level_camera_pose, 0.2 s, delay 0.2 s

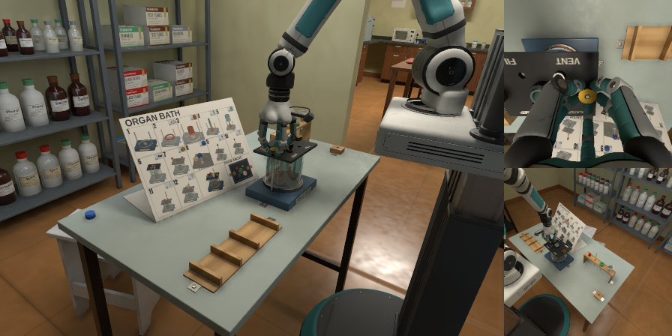R 85 375 929, 0 100 0, -100 0 -2, 26, tips 0 -21 148, 19 -6 147, 12 17 148, -12 17 148, -20 -7 148. Base. Camera 552, 2 43 90, 100 -5 0
R521594482500600500400500498026t500500500i500500500m500500500r500500500l500500500 B500500500

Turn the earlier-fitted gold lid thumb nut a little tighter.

R521594482500600500400500498008t500518487i479507484m486481483r513480483l523508483
